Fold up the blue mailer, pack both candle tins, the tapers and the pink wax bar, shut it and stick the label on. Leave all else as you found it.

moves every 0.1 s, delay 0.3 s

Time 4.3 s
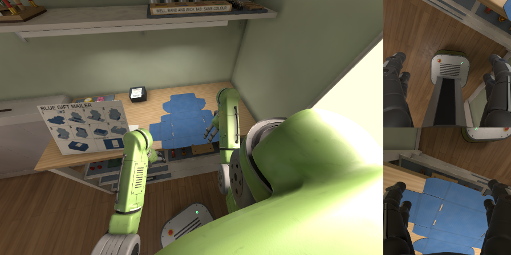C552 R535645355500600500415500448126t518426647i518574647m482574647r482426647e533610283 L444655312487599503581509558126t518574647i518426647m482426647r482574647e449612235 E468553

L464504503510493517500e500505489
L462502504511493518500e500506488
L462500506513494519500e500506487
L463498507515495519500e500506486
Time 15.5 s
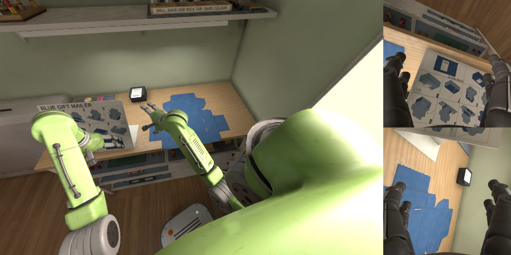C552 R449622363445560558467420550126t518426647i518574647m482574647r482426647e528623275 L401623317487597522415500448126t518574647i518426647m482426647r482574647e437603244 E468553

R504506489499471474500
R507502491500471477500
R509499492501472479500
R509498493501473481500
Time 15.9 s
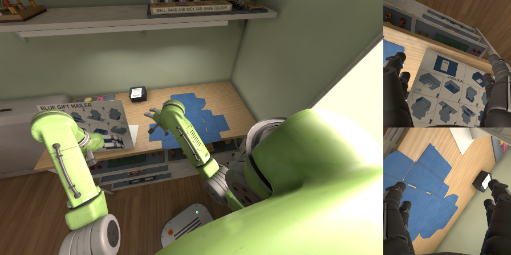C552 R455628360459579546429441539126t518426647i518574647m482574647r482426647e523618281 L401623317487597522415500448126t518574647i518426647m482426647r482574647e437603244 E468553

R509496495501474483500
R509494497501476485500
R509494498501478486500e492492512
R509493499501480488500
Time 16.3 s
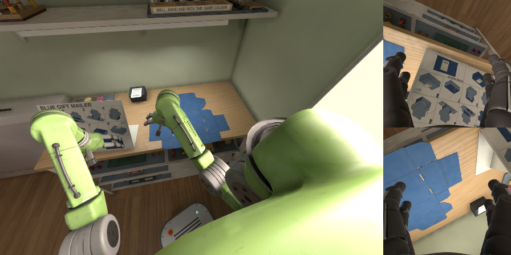C552 R458628356470590532406467504126t518426647i518574647m482574647r482426647e519613286 L401623317487597522415500448126t518574647i518426647m482426647r482574647e437603244 E468553

R508493500501482490500
R507493501501484491500
R506494501501486492500
R505495500501489494500
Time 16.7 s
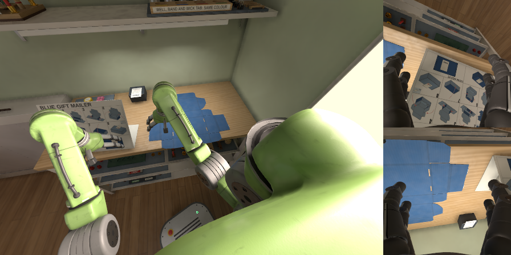C552 R462625356479595525405486473126t518426647i518574647m482574647r482426647e516609290 L401622317487597522415500448126t518574647i518426647m482426647r482574647e437602244 E468553

R504496500501491496500
R503497500501494497500
R503498500501496498500
hold
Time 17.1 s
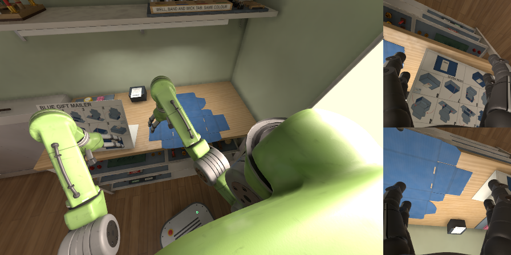C552 R465623356485596522411497454126t518426647i518574647m482574647r482426647e514605292 L401622317487597522415500448126t518574647i518426647m482426647r482574647e437602244 E468553

R501499499
hold
hold
hold
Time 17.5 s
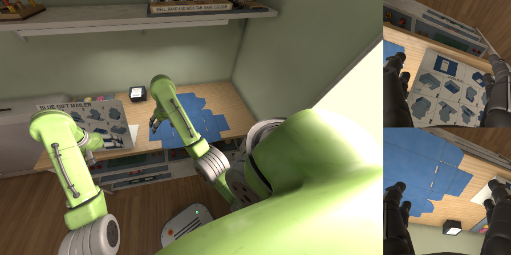C552 R465623356486597522415500448126t518426647i518574647m482574647r482426647e514605292 L401622317487597522415500448126t518574647i518426647m482426647r482574647e437602244 E468553

hold
hold
R501499498
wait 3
R500501499 L500501499
R500506499e498508502 L500507499e500507501
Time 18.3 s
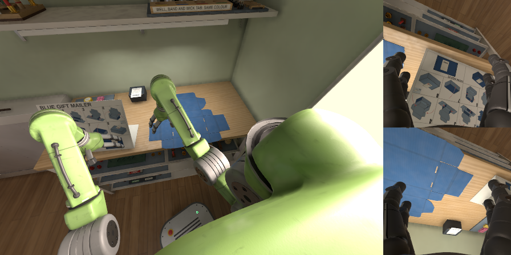C552 R465622356486597522415500448126t518426647i518574647m482574647r482426647e514605292 L401622317487597522415500448126t518574647i518426647m482426647r482574647e437602244 E468553

R501514499e498516502 L500514499e500515501
R501519499e499520502 L501519499e500520501
R501517499e499517501 L501516499e500517501
R500509499e499510501 L501509499
hold
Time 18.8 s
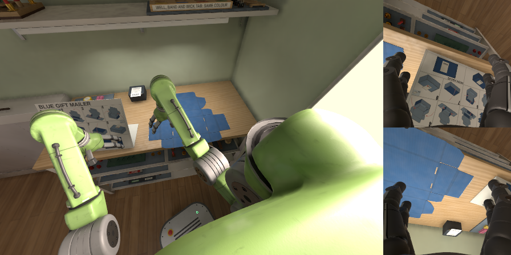C552 R465623356486597522415500448126t518426647i518574647m482574647r482426647e514605293 L401623317487597522415500448126t518574647i518426647m482426647r482574647e437603244 E468553

R501499499
hold
hold
hold
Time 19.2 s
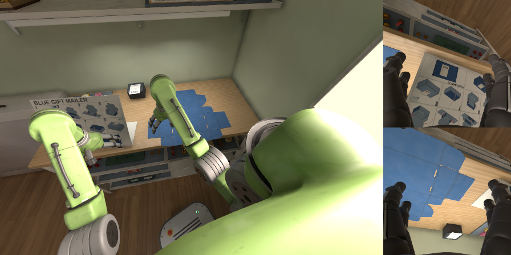C552 R465622356486597522415500448126t518426647i518574647m482574647r482426647e514605292 L401622317487597522415500448126t518574647i518426647m482426647r482574647e437602243 E468553

Lt500503499i500497499m500497499r500503499
Lt500511494i500489495m500489495r500511495
Lt500520487i500479488m500479488r500521488
Lt500524483i500476484m500476484r500524484
Lt500517486i500481486m500481486r500519486
hold
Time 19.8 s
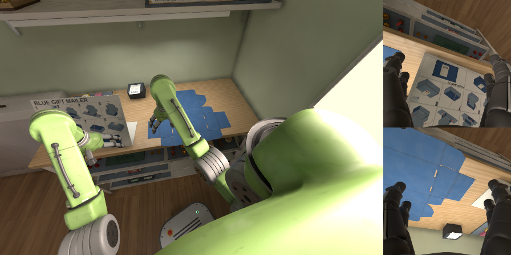C552 R465622356486597522415500448126t518426647i518574647m482574647r482426647e514605292 L401622317487597522415500448126t518577645i518423645m482423645r482577645e437602244 E468553

hold
hold
hold
Rt500497499i500503499m500503499r500497499
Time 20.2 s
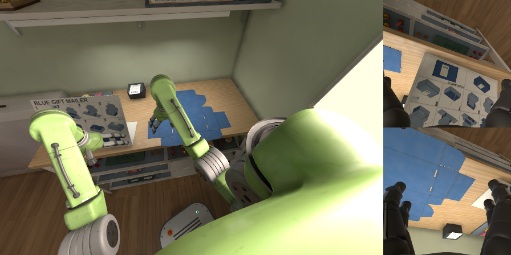C552 R465622356486597522415500448126t518426647i518574647m482574647r482426647e514605292 L401622317487597522415500448126t518601628i518399630m482399630r482601630e437602244 E468553

Rt500489494i500511494m500511494r500489494
Rt500480487i500521488m500521488r500479488
Rt500477483i500524484m500524484r500476484
Rt500483485i500519486m500519486r500481486
Rt500491491
Rt500497497i500505496m500505496r500495496
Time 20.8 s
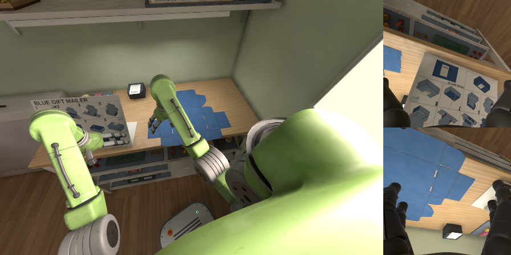C552 R465622356486597522415500448126t518416641i518583642m482583642r482417642e514605292 L401622317487597522415500448126t518601627i518398629m482398629r482602629e437602244 E468553

hold
hold
B499500494
B496499481
B493499463
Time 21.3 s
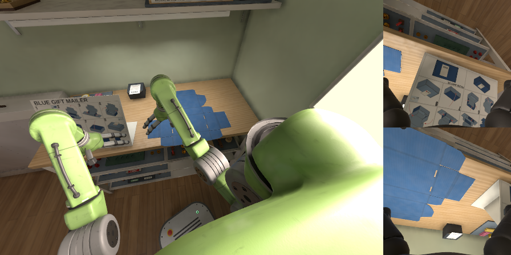C552 R465622356486597522415500448126t518399627i518602629m482602629r482398629e514605292 L401622317487597522415500448126t518601627i518398629m482398629r482602629e437602244 E468553

B490498447
B488498435
B487498430
B487498431
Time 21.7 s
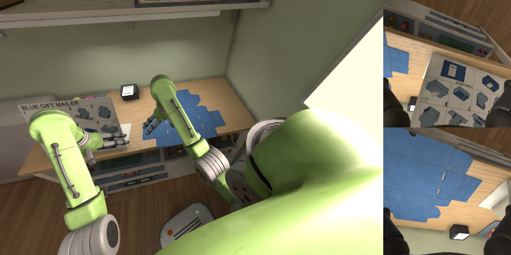C552 R466623356487597522415500448126t518399627i518602629m482602629r482398629e513605293 L402623317487597522415501448126t518601627i518398629m482398629r482602629e437602242 E468553

B488498437
B490498447
B493499462
B496500480
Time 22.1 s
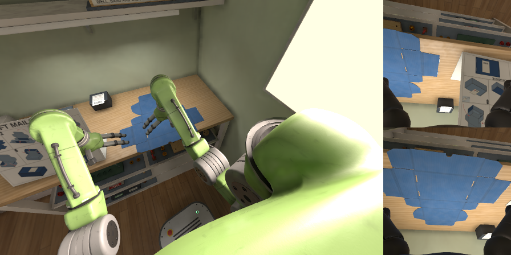C552 R465622356486597522415500448126t518399627i518602629m482602629r482398629e512605293 L401622317487597522415500448126t518601627i518398629m482398629r482602629e435602242 E468553

hold
hold
hold
hold
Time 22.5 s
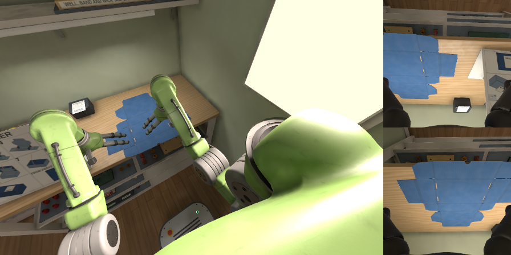C552 R465622356486596522415500448126t518399627i518602629m482602629r482398629e513605293 L401622317487597522415500448126t518601627i518398629m482398629r482602629e436602244 E468553

hold
hold
E512501
E539503
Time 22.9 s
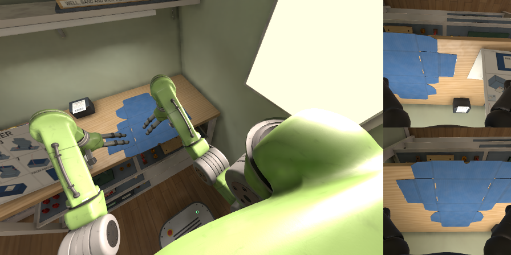C552 R466622356487597522415500448126t518399627i518602629m482602629r482398629e514605292 L401622317487597522415500448126t518601627i518398629m482398629r482602629e437602243 E468553

E573506
E599508
E608508
E594507
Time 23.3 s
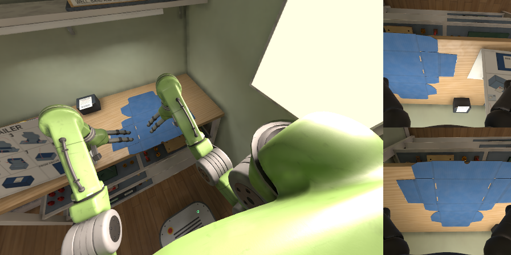C553 R475622358488597523411500454126t518399627i518602629m482602629r482398629e518605291 L408622324488597523411500455126t518601627i518398629m482398629r482602629e438602248 E472553

E562505
hold
hold
hold
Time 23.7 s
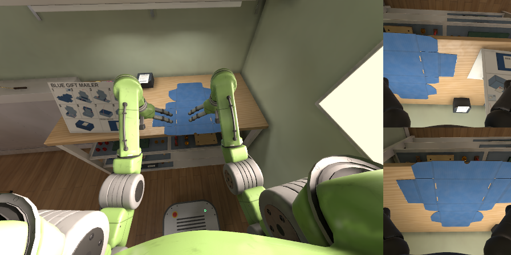C554 R527622357499597526400500494126t518399627i518602629m482602629r482398629e540604278 L452622353499597526400500494126t518601627i518398629m482398629r482602629e448602271 E496555

hold
hold
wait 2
B504493500
B510482499
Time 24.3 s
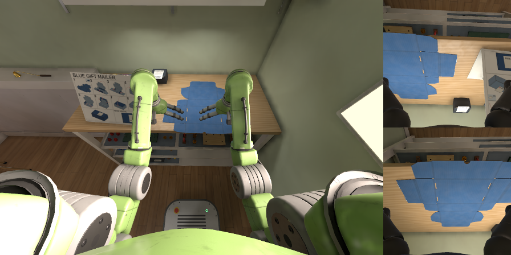C555 R535622355500597526400500501126t518399627i518602629m482602629r482398629e543604275 L460622356501597526400500501126t518601627i518398629m482398629r482602629e451602275 E500555

B518468498
B524457498
B529449497
B531445497
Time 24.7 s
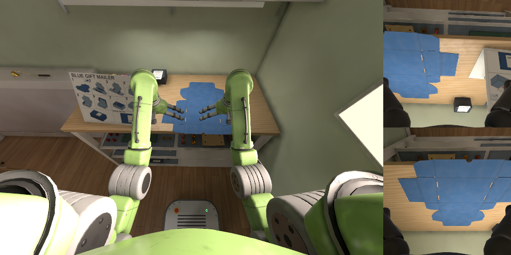C555 R536621356501596527400501501126t518399627i518602629m482602629r482398629e544604276 L461622357501596526400501501126t518601627i518398629m482398629r482602629e452602275 E500555

B531446497
B528450498
B523459498
B517469498
